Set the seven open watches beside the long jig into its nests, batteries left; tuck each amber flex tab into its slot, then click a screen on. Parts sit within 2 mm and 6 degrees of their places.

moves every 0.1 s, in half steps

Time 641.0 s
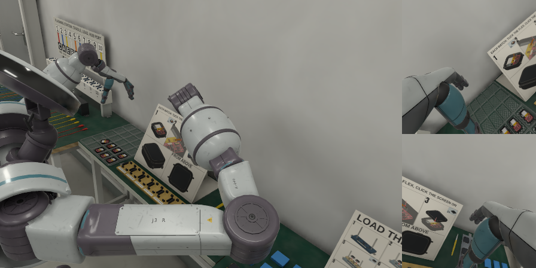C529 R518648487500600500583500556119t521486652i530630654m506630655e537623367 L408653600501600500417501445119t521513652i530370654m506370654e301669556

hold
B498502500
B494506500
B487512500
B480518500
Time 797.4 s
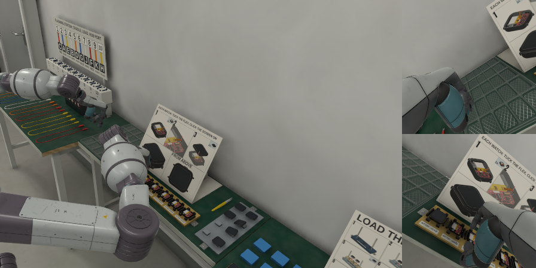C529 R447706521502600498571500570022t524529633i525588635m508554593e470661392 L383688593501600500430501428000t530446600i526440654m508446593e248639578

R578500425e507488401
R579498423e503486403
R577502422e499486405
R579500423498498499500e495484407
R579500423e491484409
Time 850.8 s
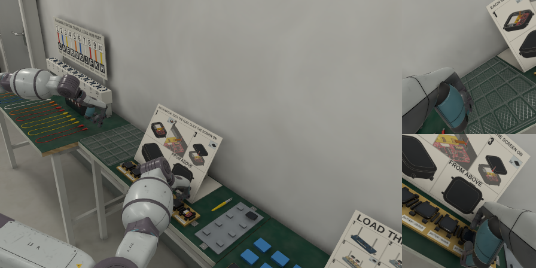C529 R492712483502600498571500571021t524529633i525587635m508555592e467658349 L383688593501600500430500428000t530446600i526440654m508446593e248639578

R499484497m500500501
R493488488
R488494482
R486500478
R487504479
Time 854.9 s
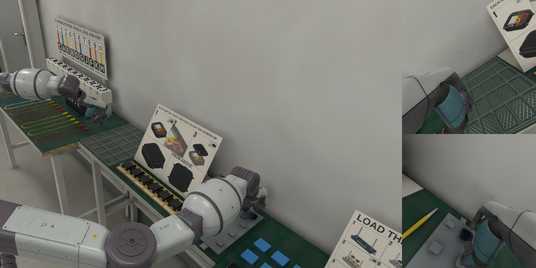C529 R567709473504600495570501572022t524529633i525588636m508554592e471653371 L383688593501600500430500428000t530446600i526440654m508446593e248639578

hold
R507516505501498498500
R514532512502498497500
R510532510
R502520504
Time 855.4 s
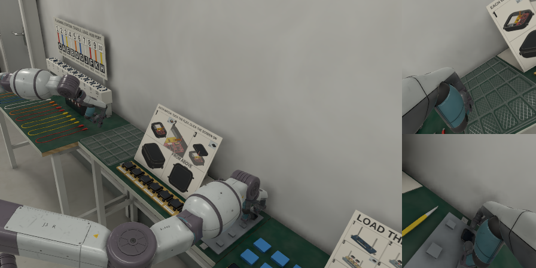C529 R568714474505600496569499573022t524529633i525588636m508554592e471655373 L383688593501600500430500428000t530446600i526440654m508446593e248639578

hold
hold
R501500498
Ri500498499
Rt500503500i501494499
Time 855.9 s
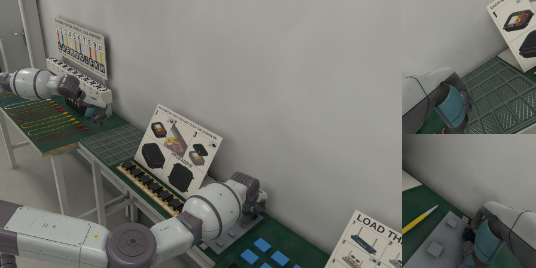C529 R568715474506600496569499572021t524529633i525587635m508554592e471656373 L383688593501600500430500428000t530446600i526440654m508446593e248639578

Ri501495500
Rt500504500i501495500
Rt500499500i500500501
Rt500500499i500499499
Rt500501499i500497498m500500497
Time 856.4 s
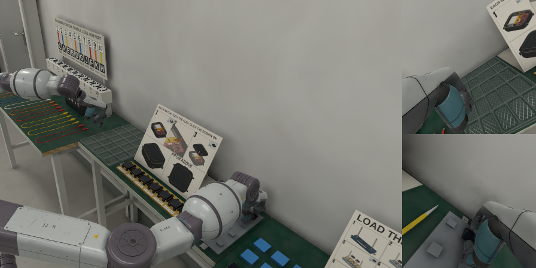C529 R568714474506600496569499572017t524531633i526583635m508554592e471656373 L383688593501600500430500428000t530446600i526440654m508446593e248639578

Rm500499496
R500500500t500503500
R500494500i500497500m500500496
R500488500m500500496
R500480500t500503499i500497500
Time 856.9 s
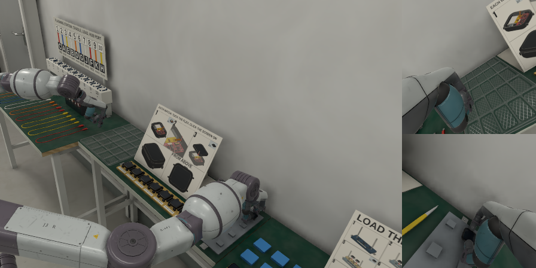C529 R568713474506600496569499572015t524533633i526582635m509554587e471655373 L383688593501600500430500428000t530446600i526440654m508446593e248639578

R500478500i500496499m500500498
R500484500
hold
hold
hold
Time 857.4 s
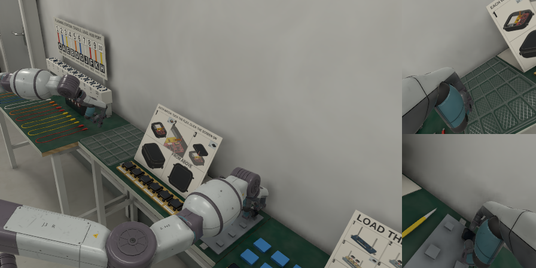C529 R568710474506600496569499572015t524533633i526582635m509554585e471654373 L383688593501600500430500428000t530446600i526440654m508446593e248639578

R490488500
R476476500e501486477
R453476497e497486454
R432486497502500501500e495494443
R416494496e491500438
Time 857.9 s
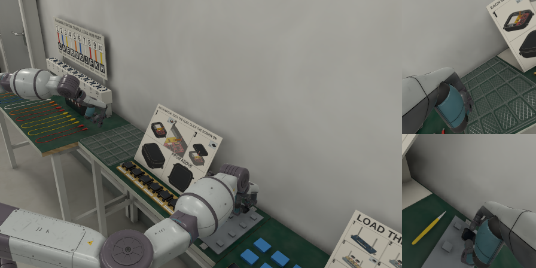C529 R557706474506600497569498572015t524533633i526582635m509554585e471652364 L383688593501600500430500428000t530446600i526440654m508446593e248639578

R406500496499502504500e489500442
R401500496e488500443
R401500496e487502448
R401500496501500506500e487502452
R400500497e488500458
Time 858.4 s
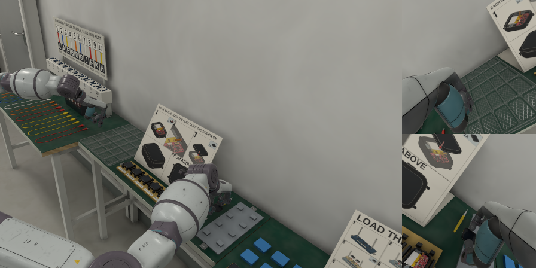C529 R530706472504600497570499571014t524533633i526581635m509554585e468652349 L383688593501600500430500428000t530446600i526440654m508446593e248639578

R401500496499502504500e489500463
R404502495499502504500e490502469
R415506497e491502474
R429512498501500503500
R448514498
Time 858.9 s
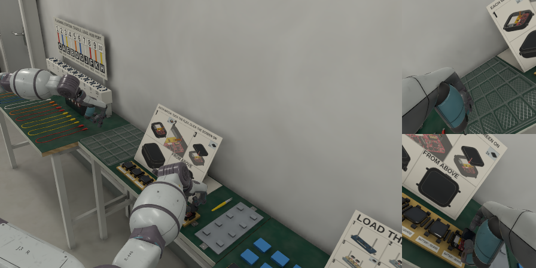C529 R509707471503600498571499571014t524533633i526581635m509554585e465653340 L383688593501600500430500428000t530446600i526440654m508446593e248639578

R465516498501502503500
R483512500
R496504499499500502500
R500500500
hold
hold
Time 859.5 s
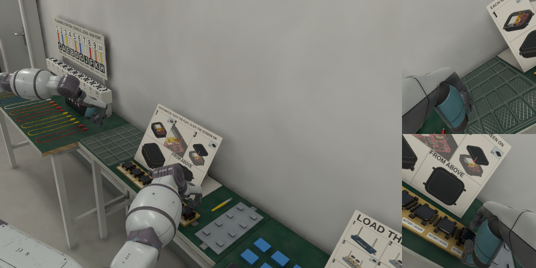C529 R504709471502600498571500570014t524533633i526582635m509554585e464654340 L383688593501600500430500428000t530446600i526440654m508446593e248639578

R500506500
R500514500
R500516500
R500512500t500502499i500497499
R500508500t500501500i500499500
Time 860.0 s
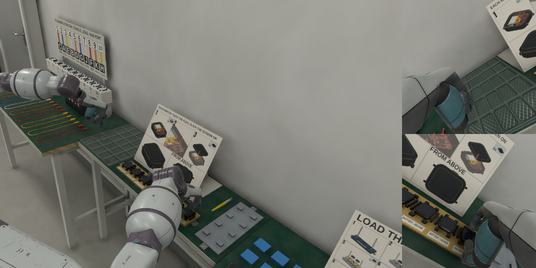C529 R504712471502600497571500570014t524533633i526582635m509554585e464655340 L383688593501600500430500428000t530446600i526440654m508446593e248639578

Rt500499500i500501500
hold
Rt500498500i500501500
Rt500498500i500502500
Rt500497500i499503500
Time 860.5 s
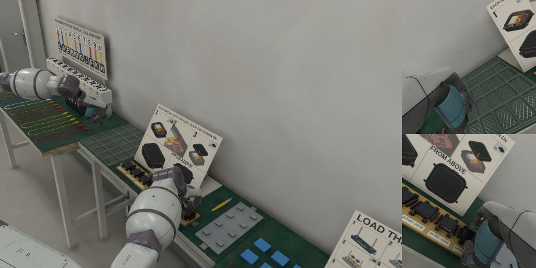C529 R504712471502600497571500570017t524531633i526583635m509554585e464656340 L383688593501600500430500428000t530446600i526440654m508446593e248639578

Rt500497500i499505500m500500503
Rt500498500m500500506
Rm500500506
R500498500m500500505
R500490500
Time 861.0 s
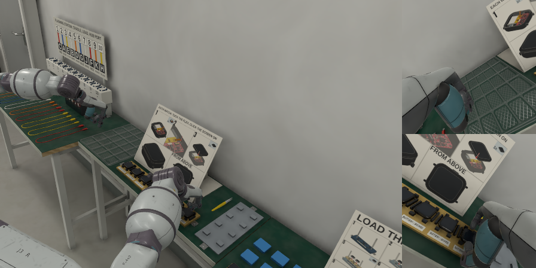C529 R504712471502600497571500570022t524528633i525588636m509554591e464656340 L383688593501600500430500428000t530446600i526440654m508446593e248639578

R499484497
R495486489
R489494480
R486500478
R486504478
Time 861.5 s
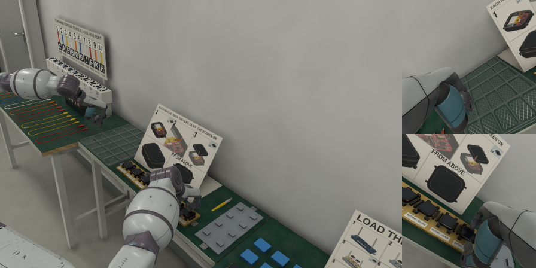C529 R502710468502600498571500570022t524528633i525588636m509554592e463654336 L383688593501600500430500428000t530446600i526440654m508446593e248639578

R492508487e496494485
R498512496
R500516500
R500522500
R498530499
